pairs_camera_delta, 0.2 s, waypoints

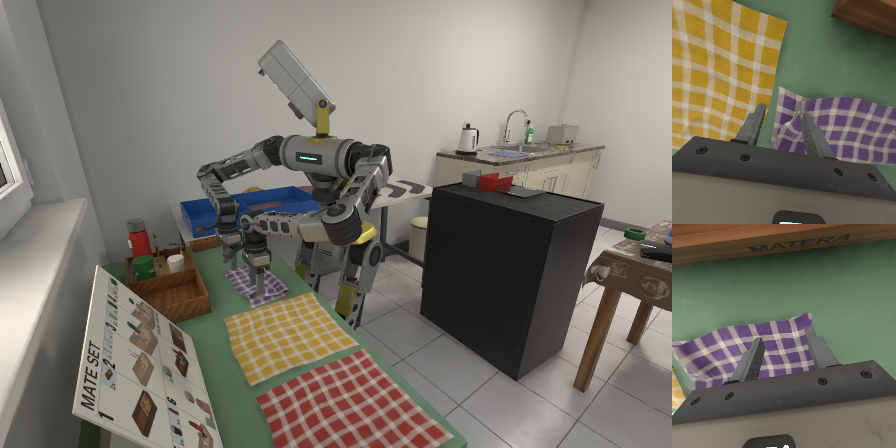R -377 138 1160, -4 95 32, -63 -27 73, 57. L -243 189 1000, -5 94 33, -54 -30 79, 50. Base. Camera 592, -1 -94 -35

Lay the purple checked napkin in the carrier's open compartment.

R: position x=+30 y=+7 z=-12 rotation rx=-0.3 ry=-0.2 rz=+0.7 grip=+11 | L: position x=+34 y=-5 z=-25 rotation rx=+0.3 ry=+12.4 rz=+3.3 grip=+3 | base forward=+0 left=+0 turn_left=+0.0
